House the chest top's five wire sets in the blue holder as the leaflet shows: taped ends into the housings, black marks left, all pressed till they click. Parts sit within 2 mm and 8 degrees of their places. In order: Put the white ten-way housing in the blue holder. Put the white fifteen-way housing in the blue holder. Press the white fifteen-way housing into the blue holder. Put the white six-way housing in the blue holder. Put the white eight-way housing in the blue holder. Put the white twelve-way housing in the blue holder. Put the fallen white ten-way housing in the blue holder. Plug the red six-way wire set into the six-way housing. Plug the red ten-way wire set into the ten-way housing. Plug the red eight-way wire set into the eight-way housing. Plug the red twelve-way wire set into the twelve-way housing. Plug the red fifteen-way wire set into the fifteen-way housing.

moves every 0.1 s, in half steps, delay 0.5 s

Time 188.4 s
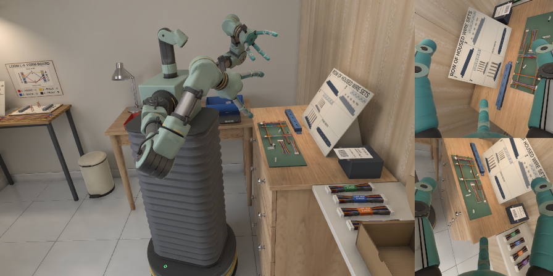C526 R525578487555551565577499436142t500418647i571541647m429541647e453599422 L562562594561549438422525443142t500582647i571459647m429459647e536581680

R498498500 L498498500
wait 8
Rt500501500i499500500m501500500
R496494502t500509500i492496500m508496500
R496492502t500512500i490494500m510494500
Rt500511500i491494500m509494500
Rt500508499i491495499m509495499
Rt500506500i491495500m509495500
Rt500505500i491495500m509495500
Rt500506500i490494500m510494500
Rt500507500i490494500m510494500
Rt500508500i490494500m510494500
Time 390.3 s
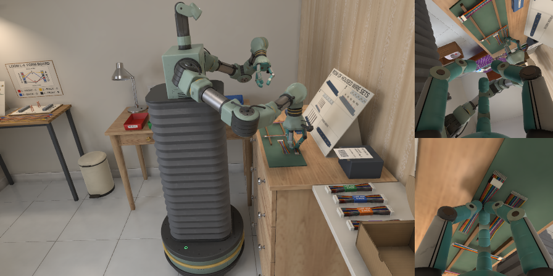C526 R581654525503600500400503507004t500488647i507505647m493505647e523601483 L563606611497571429600500495026t500521646i518489647m482489646e546614699

R454450568552504494500 L501498480499532472500
R444450582564506492500 L506498465498552452500
R439450590569508491500 L508496455497564440500
R437452593570508493500e437578496 L508496453494570436500
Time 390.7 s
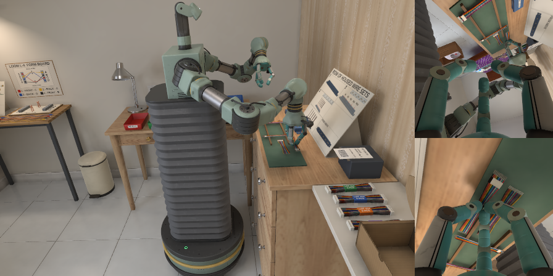C526 R581649526503600501400503508004t500488647i507505647m493505647e524599483 L563606611497571429600500495026t500521646i518489647m482489646e546614699

R439454592570506493500 L510496454494570436500
R444458584564506496500 L508498455492570436500
R453464572554504497500 L510498454492570436500
R464474553540504497500 L508498455492570436500
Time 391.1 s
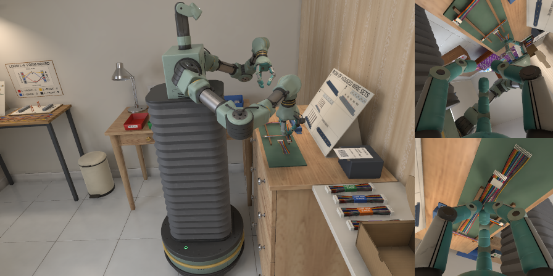C526 R574641537506596527401504511004t500488647i507505647m493505647e518602480 L564606608495571429596485478026t500521646i518489647m482489646e548613698

L508496455492570436500e522478467
R490492515 L508498455490570437500
L509500457490570437500
L506508453491564443500
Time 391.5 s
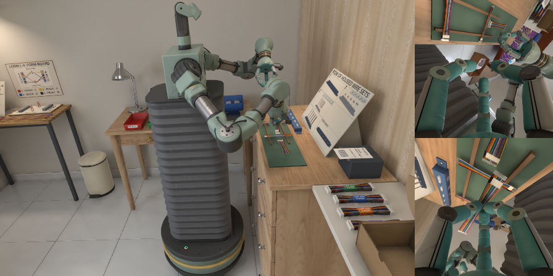C526 R565634551511580559401502516004t500488647i507505647m493505647e508614479 L566606600493571430571454446026t500521646i518489647m482489646e552608694

L501518445492552455500
L497532442494534468500
L493540444
L493536457
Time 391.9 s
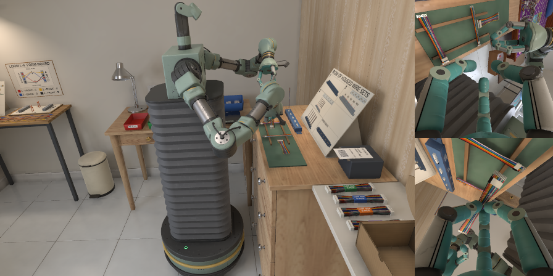C526 R562631557513571569402501517004t500488647i507505647m493505647e503621480 L568606593490571430527434430026t500521646i518489647m482489646e555605690

L493524475
L495510491
hold
hold
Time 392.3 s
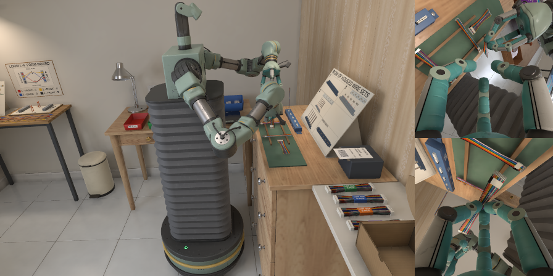C526 R562631557513571569402501517004t500488647i507505647m493505647e503621481 L568610584488571431490430430026t500521646i518489647m482489646e558603684

hold
hold
hold
hold
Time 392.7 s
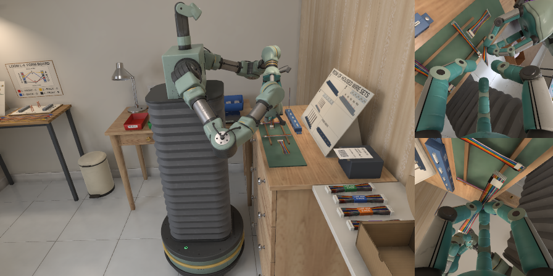C526 R562631557513571569402500517004t500488647i507505647m493505647e503621481 L568614579488571430488429430026t500521646i518489647m482489646e558606680

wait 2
L495510493498498502500
L494522481
L490532471499496504500
L492532469500498502500
L492530471
L493528473
L494520481
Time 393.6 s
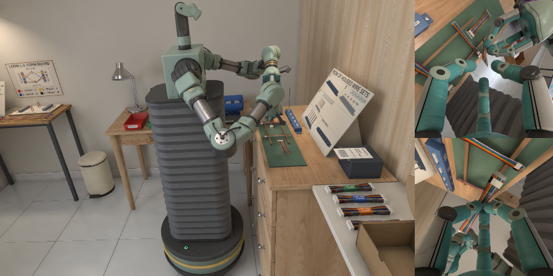C526 R562631557513571569402501517004t500488647i507505647m493505647e503621481 L567615579488571430489429430026t500521646i518489647m482489646e558606680

hold
hold
hold
hold
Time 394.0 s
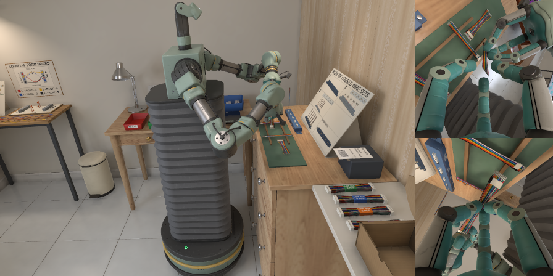C526 R562631557513571569402500517004t500488647i507505647m493505647e503621481 L567620574488570430491429430026t500521646i518489647m482489646e557610676

Lt500496500i496503500m504502500
hold
Lt500496500i496503500m504502500
Lt500496500i495503500m504503500
Lt500496500i495503500m504503500
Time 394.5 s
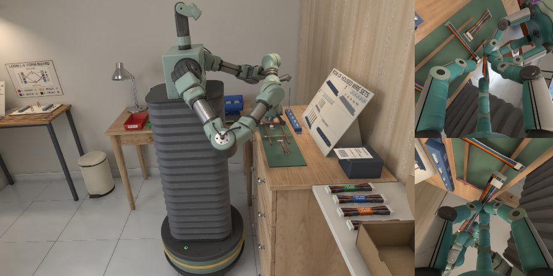C526 R562631557513571569402501517004t500488647i507505647m493505647e503621481 L566622572488570430491429430026t500521646i518489647m482489646e557611674

Lt500496500i495503500m504503500
Lt500496500i495503500m504503500
Lt500496500i495503500m504502500
Lt500496500i495503500m505502500
Lt500501500i495503499m505502500
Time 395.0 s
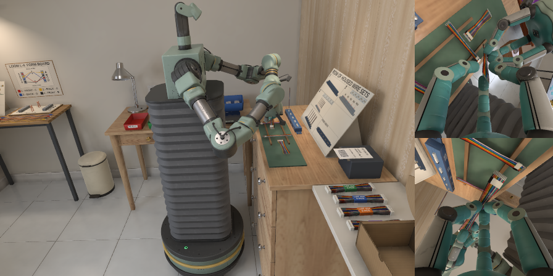C526 R562631557513571569402501517004t500488647i507505647m493505647e503621481 L566622572488570430491429430017t500516646i514492647m486492646e557611674

Lt500501500m505503500
Lt500494497i491505494m507504495
Lt500487494i484509489m514508490
Lt500482490i478512483m519511484
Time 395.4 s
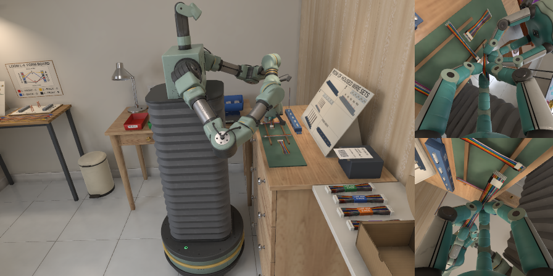C526 R562631557513571569402500517004t500488647i507505647m493505647e503621481 L566622572488570430491429430006t500512647i509495647m490495647e557611674

Lt500484491i479512485
Lt500484491
Lm518510487
hold
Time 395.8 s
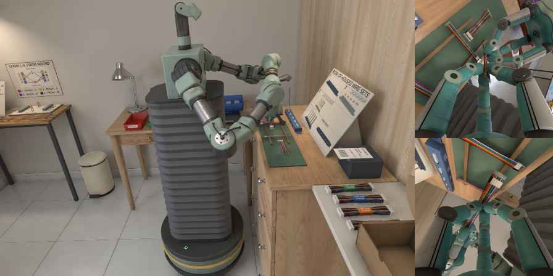C526 R562631557513571569402501517004t500488647i507505647m493505647e503621481 L566622572488570430491429430002t500512647i507497648m494497647e557611674

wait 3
L497496504
hold
hold
L499496504
R496498502
hold
hold
Rt500503499i500498499m502498499
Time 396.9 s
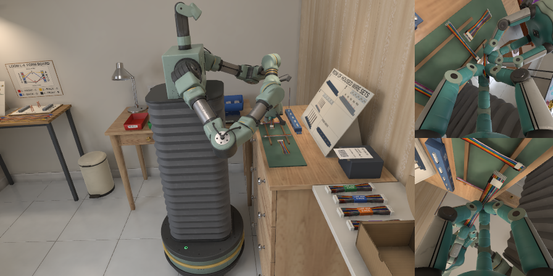C526 R562631557513571569402501517004t500488647i507505647m493505647e503621481 L566622572488570430491429430000t500510646i505497647m495497646e557611674

Rt500497499i505501500m496501499
Rt500491499i511505500m490505499
Rt500489500i512506501m488506500
Rt500491500
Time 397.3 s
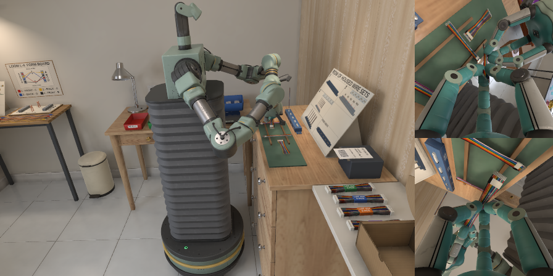C526 R562631557513571569402501517003t500489647i507505646m493505647e503621481 L566622572488570430491429430000t500510646i505497647m495497646e557611674

Ri505503500
hold
hold
R497488494
R493470479
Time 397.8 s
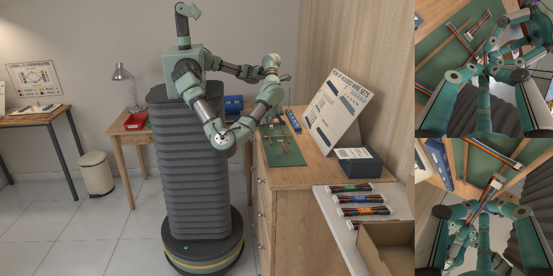C526 R562631557513571569402500517019t500481646i515509646m486508646e503621481 L566622572488570430491429430000t500509646i505497647m495497646e557611674

R490454465
R487446457
R490456471497486488500 L503494510507490507500
R498478496488462469500 L515492522521472520500e511476493
R505500524481440448500 L527488537534454532500
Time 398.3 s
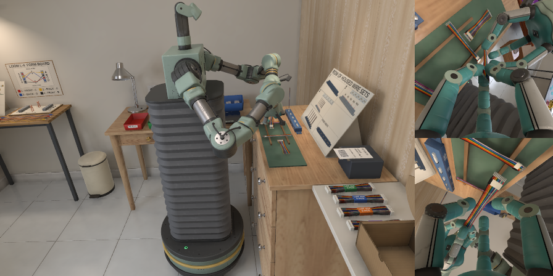C526 R562631557513571569402500517030t500477646i519511646m481511647e503621480 L566622572488570430491429430000t500509646i505497647m495497646e557611674

R509514539478424436500 L536486544541442539500
R510518547477418432500 L538486548545436541500
R510518547477416432500 L538486548545434539500
R508518547477416432500 L536486546545430535500
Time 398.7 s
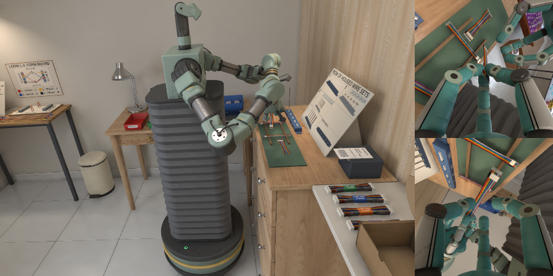C526 R561624551513571569401501517030t500477646i519511646m481511647e501615477 L566622572488571430491429430000t500509646i505497647m495497646e557611674

R508518545478414434500e547492522 L536486546544428531500
R508518545478412434500e550492526 L536486546544426527500
R508518547478410436500 L538486546543426523500
R510518547480410438500 L538486546543424519500
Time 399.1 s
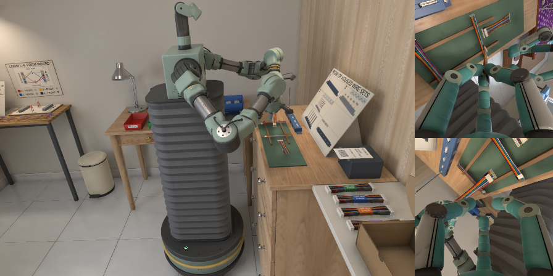C526 R562625555510575566407530480030t500477646i519511646m481511647e506613477 L571621578491581442524446420000t500509646i505497647m495497646e560604673

R510518547480410440500 L538486546542422515500
R510518545481408442500 L536486546541420509500
R510516545481408442500 L536488546539420505500
R510516545483406444500 L541490541536426501500
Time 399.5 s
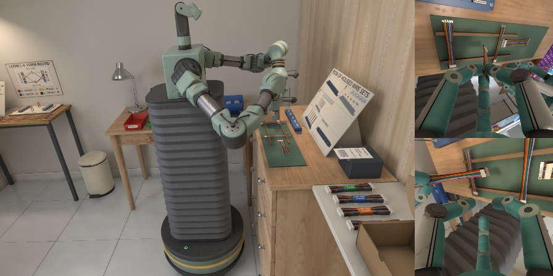C526 R563629562508579561442554439030t500477646i519511646m481511647e513611481 L578620586493592460562473427000t500509646i505497647m495497646e563593671

R510516547483406446500 L549492536530438500500
R510518547483404448500 L556496525522456499500
R510520545483404448500 L560502515512474499500
R512524547484410454500 L551504508
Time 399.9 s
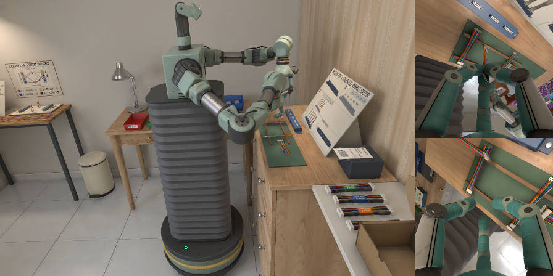C526 R565632569506583556498556417030t500477646i519511646m481511647e521608484 L584618593497598480589494455000t500509646i505497647m495497646e565583668

R516532548487422461500 L533502504
R522540548491444473500e538510550
R524548545
R521542536
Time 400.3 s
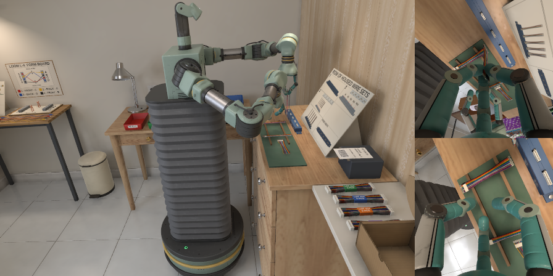C526 R567636575504586551554541426030t500477646i519511646m481511647e528605489 L592617599499600497600500490000t500509646i505497647m495497646e566575664

R511526523500496498500
hold
hold
R498498500
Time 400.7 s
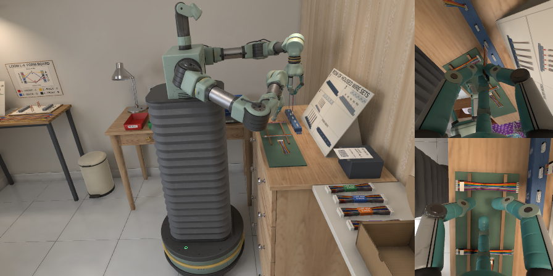C526 R570641582502589546588520457030t500477646i519511646m481511647e535602495 L599618600500600500600500495000t500509646i505497647m495497646e566573661

hold
hold
R498498502
L500502502502498500500
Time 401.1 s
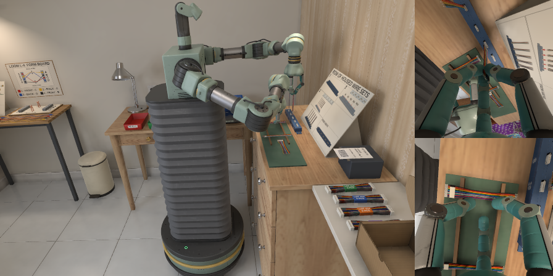C526 R573646587502589545591517462030t500477646i519511646m481511647e537606500 L599618600500600500600500495000t500509646i505497647m495497646e566573661

L502506500504498501500
L504510498506496501500
L502510498504498501500
L500510500
L498508500
L496508502
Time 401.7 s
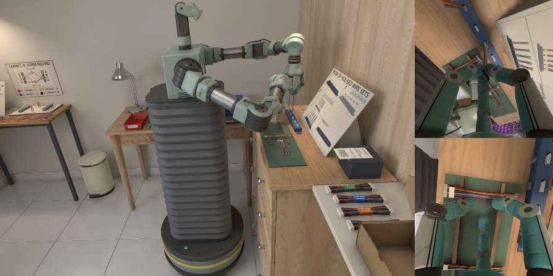C526 R573646587502589545591517462030t500477646i519511646m481511647e537606500 L599618600500600500600500495000t500509646i505497647m495497646e566573661

L496506502
L496506502
L498506502
hold
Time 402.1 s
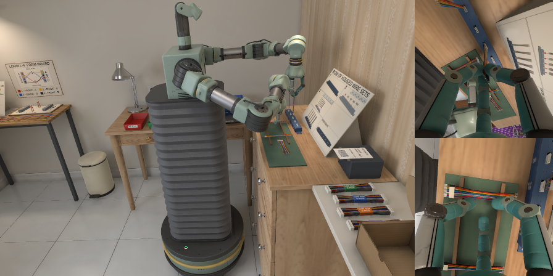C526 R573646586502589545591517462030t500477646i519511646m481511647e537606500 L600620600499600502600501497000t500509646i505497647m495497646e566573659

L498504502
L496502502
hold
hold
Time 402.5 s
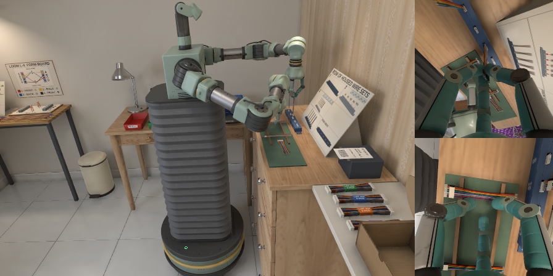C526 R573646587502589545591517462030t500477646i519511646m481511647e537606500 L599622600499600502600501497000t500509646i505497647m495497646e566574659

hold
L496502502t500482489i477514481m521512483
L496508502t500476485i470517473m528516475
L498512502t500476484i470518472m528516474
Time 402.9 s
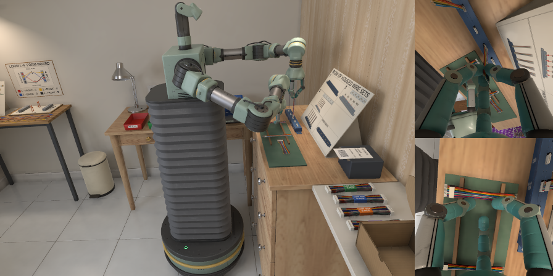C526 R573646587502589545591517462030t500477646i519511646m481511647e537606500 L600623600499600502600501497000t500509646i505497647m495497646e566575659

L498516502t500476484
L498520502i470518472
L498524502
L498524502
L499524504
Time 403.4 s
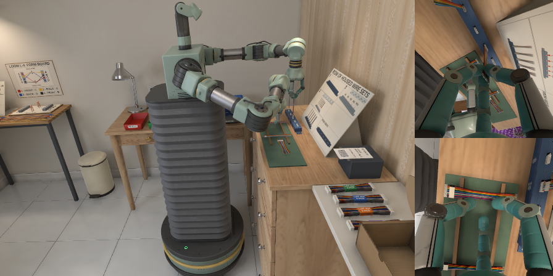C526 R573646587502589545591517462030t500477646i519511646m481511647e537606500 L599623600499600502600501497000t500509646i505497646m495497645e566576659

hold
L499522504
L499514504
L499504504
